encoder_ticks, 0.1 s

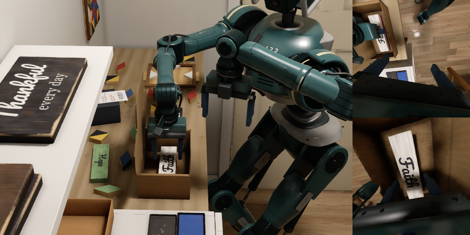R joints 88 -7 -89 62 -91 91 4, 480 102 61, -1 1 -100, 91 -42 -1, 64. L joints 130 58 -101 113 -62 102 -79, 369 250 251, 0 -1 -100, -71 71 0, 110. Torso joints 318. Base. Camera 964 1296 978, -34 -78 -52, -92 39 0
3055,1969,1041,2753,1009,3080,2093,64,3522,2710,895,3336,1344,3211,1150,110,318,0,0,2048

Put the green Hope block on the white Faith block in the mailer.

3101,2023,1074,2838,1044,3128,2127,64,3522,2709,895,3336,1344,3211,1151,110,318,0,0,2048
